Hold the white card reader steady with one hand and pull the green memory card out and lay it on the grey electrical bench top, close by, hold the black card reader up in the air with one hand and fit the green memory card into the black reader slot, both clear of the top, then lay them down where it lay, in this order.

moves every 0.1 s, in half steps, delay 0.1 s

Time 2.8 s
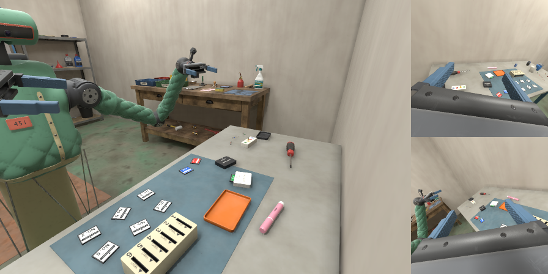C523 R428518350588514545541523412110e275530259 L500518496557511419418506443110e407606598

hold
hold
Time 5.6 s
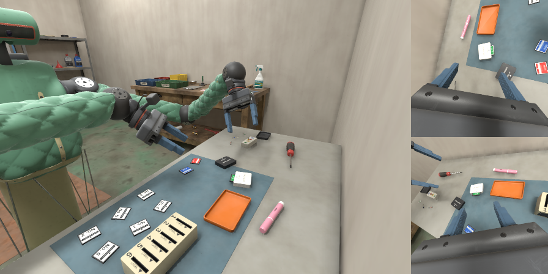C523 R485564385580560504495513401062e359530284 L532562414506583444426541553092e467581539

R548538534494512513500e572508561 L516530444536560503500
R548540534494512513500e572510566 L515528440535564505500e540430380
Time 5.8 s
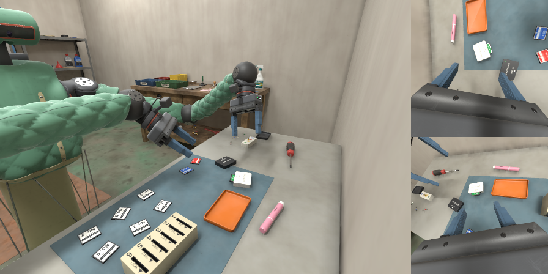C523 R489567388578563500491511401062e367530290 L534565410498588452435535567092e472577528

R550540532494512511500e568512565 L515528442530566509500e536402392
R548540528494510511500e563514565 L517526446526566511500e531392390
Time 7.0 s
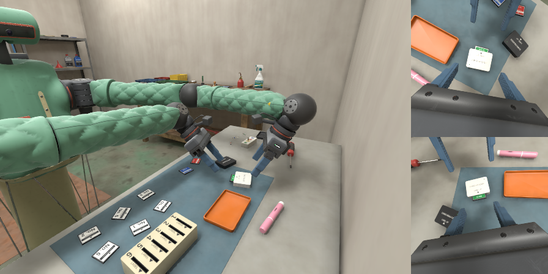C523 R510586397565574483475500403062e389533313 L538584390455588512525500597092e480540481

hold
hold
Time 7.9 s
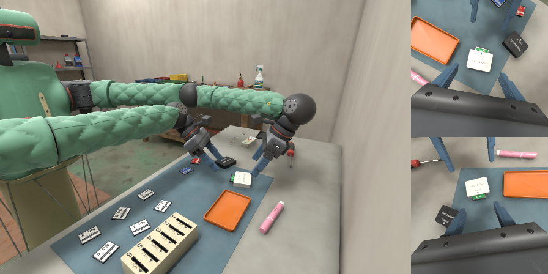C523 R510586397565574483475500403062e389533313 L537584389455588512525500597092e480540481

L496496502
R498496501500502500492 L496496500500500500494
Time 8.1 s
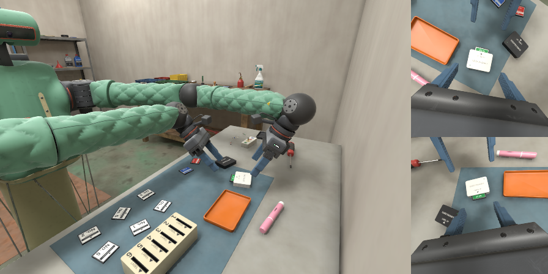C523 R510586397565574483475500403062e389533313 L537584390455588512525500597092e480540481

R504502498 L492506501e496504480
R512510497 L486520503e500498485
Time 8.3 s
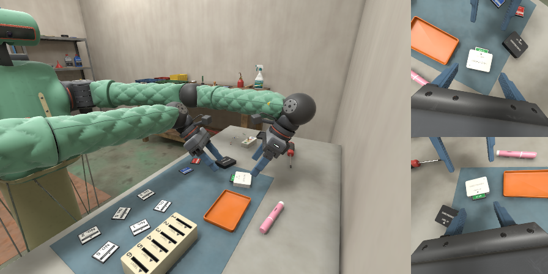C523 R510586397565574483475500403058e389533313 L537584389454588512525500597091e480540481

R519520494e510516513 L483534505e499496492
R523526493e513532516 L480542504e497500493
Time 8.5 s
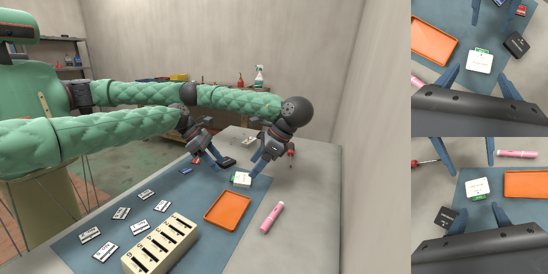C523 R512588396564575483474500403054e390533314 L536587390454588512525500597086e480539482

R525526492 L478540505e501514491
R523524493 L480532504e500518494
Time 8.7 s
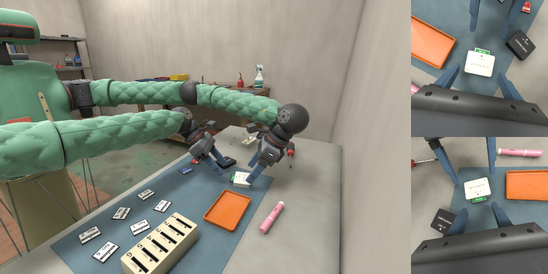C523 R514591396564575483474500403054e390535315 L534592391454588512525500597086e480538484

R519522494 L483526505
R516520496 L486518503500500500460
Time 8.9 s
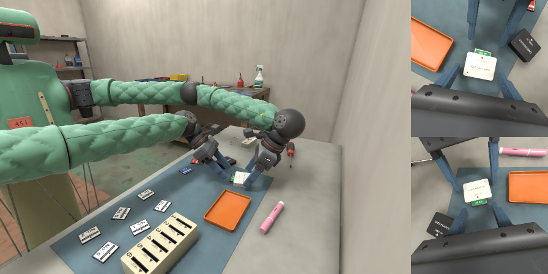C523 R517594395564575483474500403054e391537316 L532596391455588512525500597086e480539486

R513512495 L490508502500500500460
R509508496 L493502499500500500460
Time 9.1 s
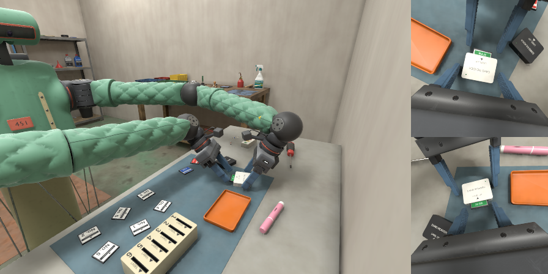C523 R519596395564574483474500403054e392539317 L531597391455588512525500597086e480540487

L496496500500500500460
L497496499500500500490
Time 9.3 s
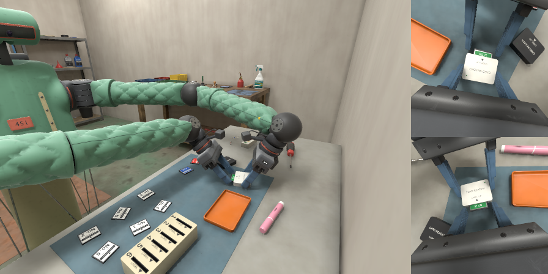C523 R520597394564574483474500403054e392540317 L531598391454588512525500597069e480540488

L497496499500500500490
L497496499500500500490
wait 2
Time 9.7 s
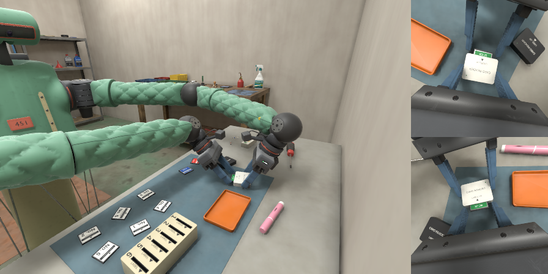C523 R520597394565574483474500403054e393540318 L531598391454588512525500597069e480540487

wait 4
R497496499
L497496499
hold
R497496499
hold
hold
R500498500
R504500498
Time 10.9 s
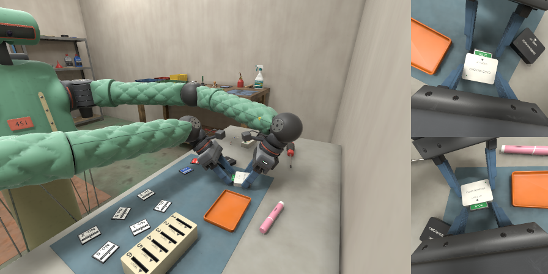C523 R520597394565574483474500403054e392540317 L531598391454588512525500597069e480540487

R504502498
R500504500
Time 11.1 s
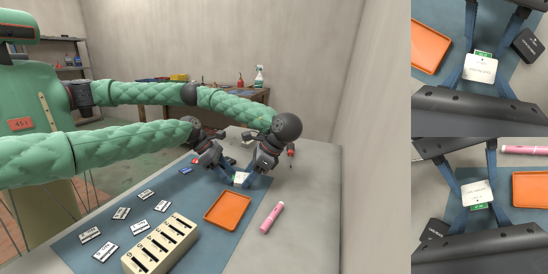C523 R521597394565574483474500403054e393540318 L531598391454588512525500597069e480540487

hold
R497500499500500500460
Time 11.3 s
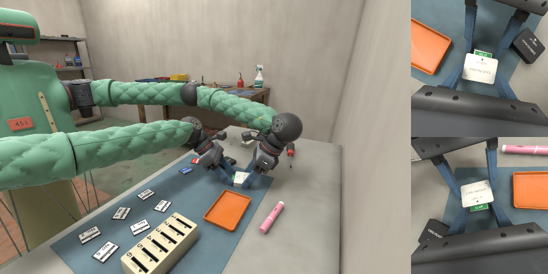C523 R521598394565574483474500403054e393540318 L531598391454588512525500597069e480540487

R497500499500500500460
R497500499500500500460
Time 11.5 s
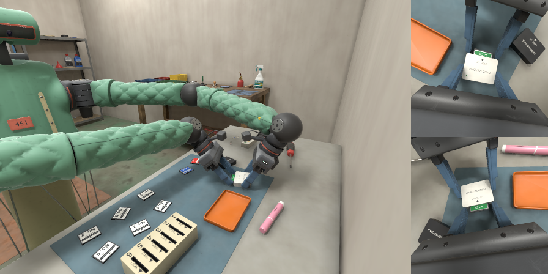C523 R521598394565574483475500403051e393541318 L531598391454588512525500597069e480540487

R497500499500500500490
R497500499500500500490
R496500500500500500490
R494500500
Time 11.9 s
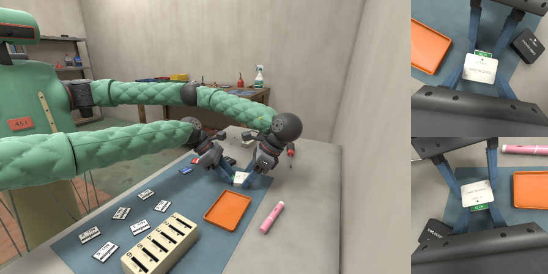C523 R521598394565574483475500403042e393541318 L531598391454588512525500597069e480540487

R490500502
R488500503
R486500503
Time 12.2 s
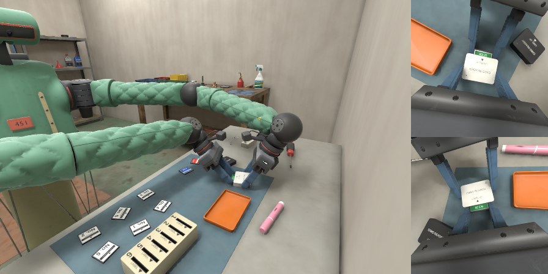C523 R521598394565574483474500403042e393541318 L531598391454588512525500597069e480540487

R484500502
R480500504
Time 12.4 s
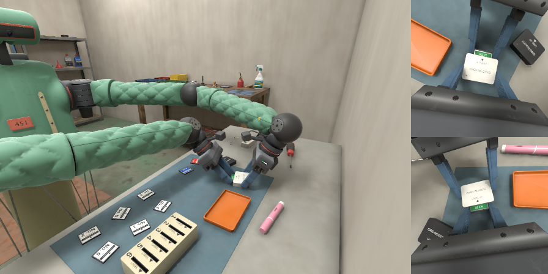C523 R521598394565574483474500403042e393541318 L531598391454588512525500597069e480540487

R478500505
R478500505
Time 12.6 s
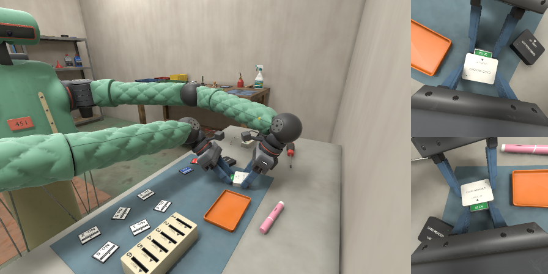C523 R519598394566574483475500403042e392541317 L531598391454588512525500597069e480540487

R480500504
R478498505
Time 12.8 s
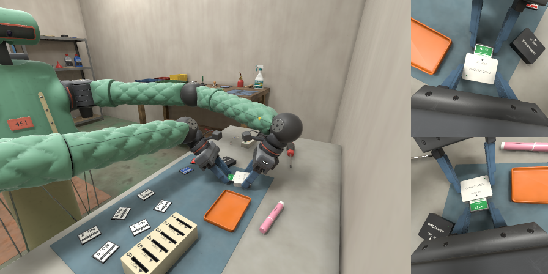C523 R518598395565574483475500403042e392541316 L531598391454588512525500597069e480540487

R476498505
R480496504
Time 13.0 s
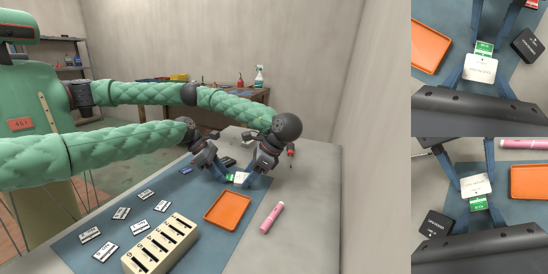C523 R516598395565574483475500403042e391541316 L531598391454588512525500597069e480540487

R484492504
R490490502
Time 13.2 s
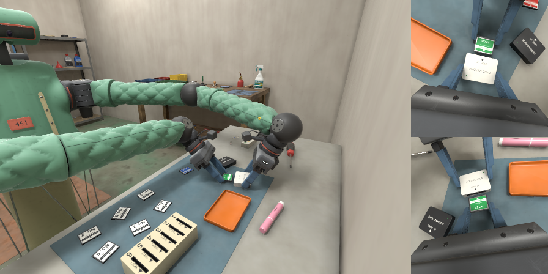C523 R514598396565574483475500403042e391541315 L531598391454588512525500597069e480540487

R494488500
R496490500
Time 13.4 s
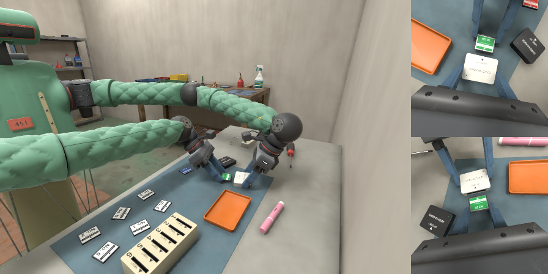C523 R513597396565574483475500403042e390540314 L531598391454588512525500597069e480540487

hold
hold
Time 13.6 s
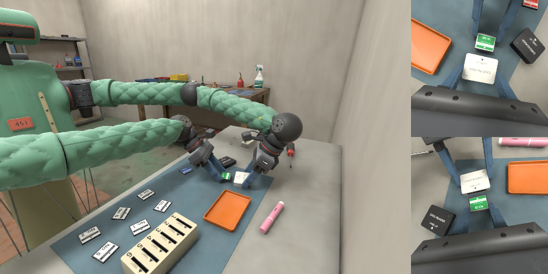C523 R513597396565574483475500403042e390540314 L531598391454588512525500597069e480540487

R493490483500496500500e494502491 L496496500499500498517
R486484465501492502500e481496473 Le498508479
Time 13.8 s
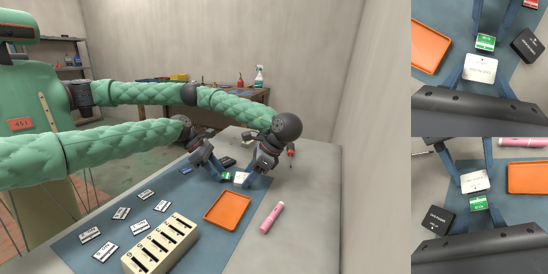C523 R513597396565574483475500403042e390540314 L531598391454588512525500597069e480540487

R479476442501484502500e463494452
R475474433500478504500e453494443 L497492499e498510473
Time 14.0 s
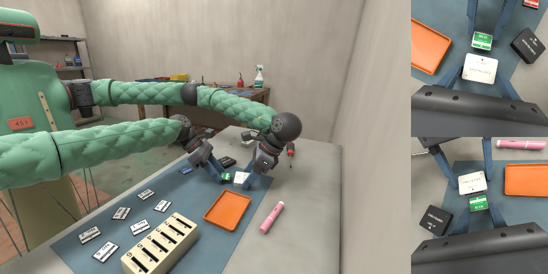C523 R512595393565575484477500403042e388538311 L531598391455589511525500597086e480540488

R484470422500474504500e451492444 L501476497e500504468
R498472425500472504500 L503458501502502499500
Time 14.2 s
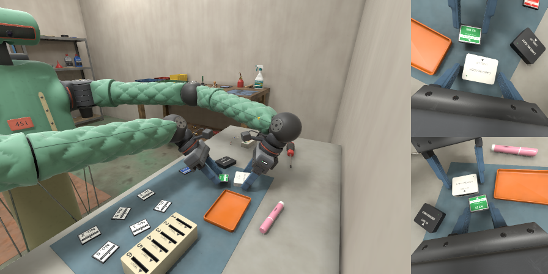C523 R509593386565575489484499401042e382536305 L531597391455589512525500597086e480540488

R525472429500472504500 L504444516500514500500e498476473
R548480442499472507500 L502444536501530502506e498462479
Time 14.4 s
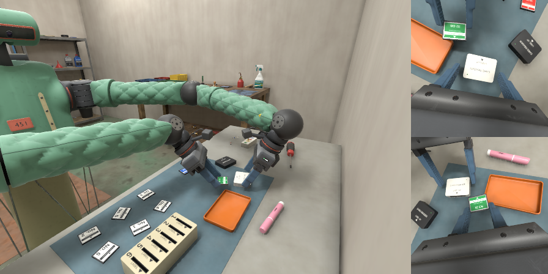C523 R509590378564576495494499400042e377535299 L532594391455589512526500597086e480538487

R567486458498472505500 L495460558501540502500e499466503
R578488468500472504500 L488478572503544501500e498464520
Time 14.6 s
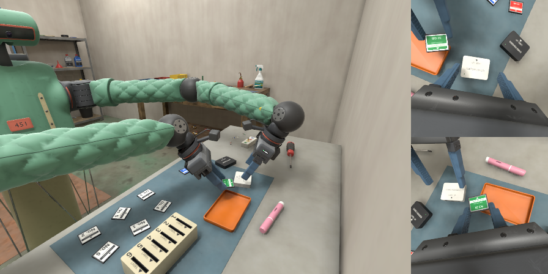C523 R514589372562578502504499400042e376534298 L532589394456588516535500594086e480534488

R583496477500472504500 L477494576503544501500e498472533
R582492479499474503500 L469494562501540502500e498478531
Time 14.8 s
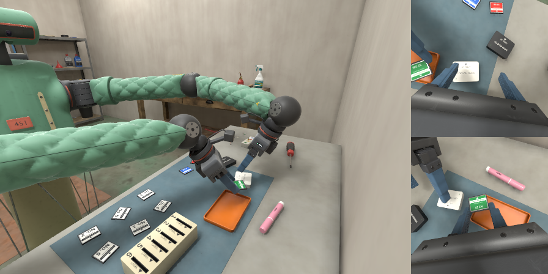C523 R522588369560579508515498401042e379535301 L531586402459588523549500587092e480529493

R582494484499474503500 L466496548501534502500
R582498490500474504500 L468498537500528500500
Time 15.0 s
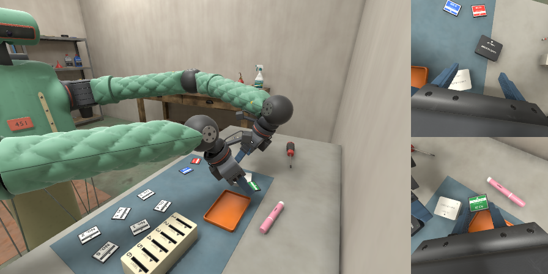C523 R531587366558581513524499403042e383536305 L529586408462588529561500579092e480525499

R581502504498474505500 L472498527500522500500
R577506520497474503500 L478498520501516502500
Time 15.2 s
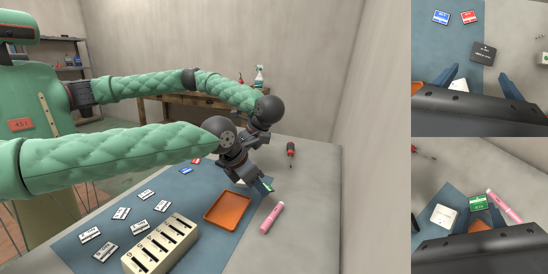C523 R539588365555582519533499406042e389539312 L526586412466588533569500572092e479524503

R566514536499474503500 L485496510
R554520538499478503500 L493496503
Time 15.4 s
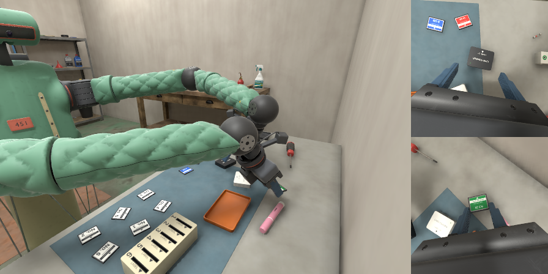C523 R548588367551583523542499409042e396542323 L524587415467588535574500568092e479524506

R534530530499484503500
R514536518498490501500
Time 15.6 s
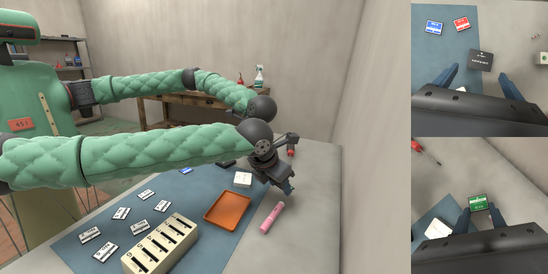C523 R555591370548583528550500413042e402544334 L523587415467587536574500567092e479524507

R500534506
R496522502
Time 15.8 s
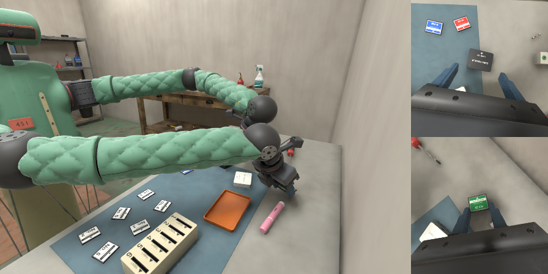C523 R557595373546584529553500415042e404547339 L523587415467587536574500567092e479524506

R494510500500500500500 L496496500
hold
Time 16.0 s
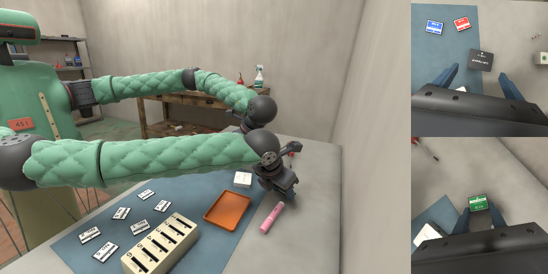C523 R557598373546584529554500416042e404548340 L523587415467587536574500567092e479524506

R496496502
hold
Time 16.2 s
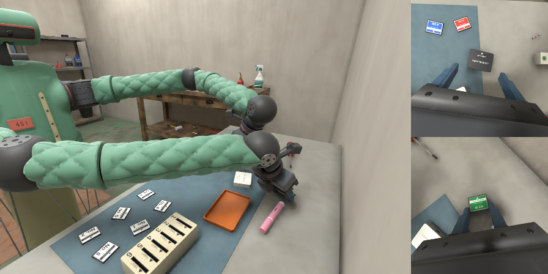C523 R557598373546584529554500416042e405549340 L523587415467587536574500567092e479524507

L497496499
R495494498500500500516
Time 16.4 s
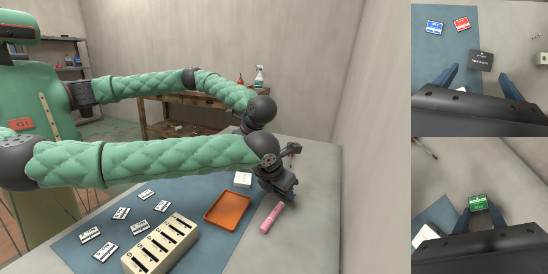C523 R557599373546584529554500416042e405549340 L523587415467587536574500567092e479524506

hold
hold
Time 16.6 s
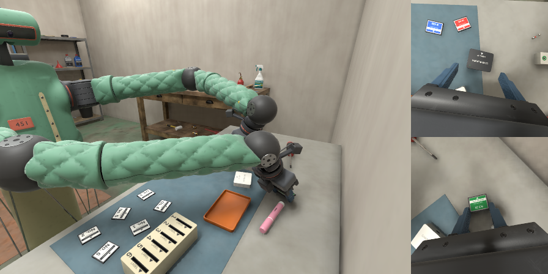C523 R557599373546584529554500416042e405549340 L523587415467587536574500567092e479524506

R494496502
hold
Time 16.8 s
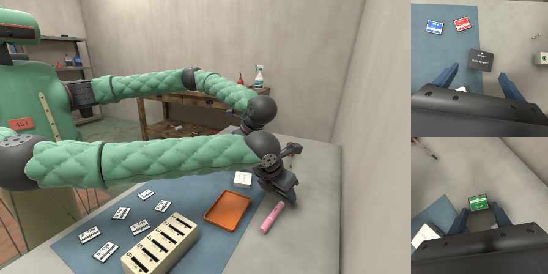C523 R557598373546584529554500416058e405549340 L523587415467587536574500567092e479524506

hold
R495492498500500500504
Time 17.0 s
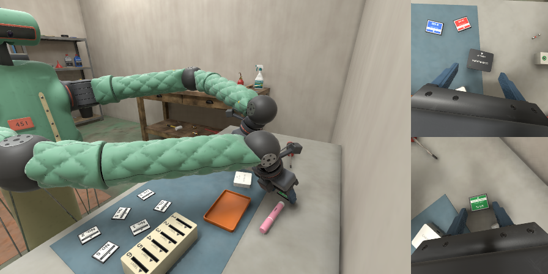C523 R557599373546584529554500416058e405549340 L523587415467587536574500567092e479524506

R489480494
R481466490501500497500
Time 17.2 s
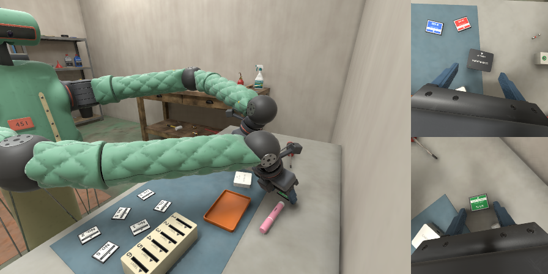C523 R557598373546584529554500416062e405549340 L523587415467587536574500567092e479524506

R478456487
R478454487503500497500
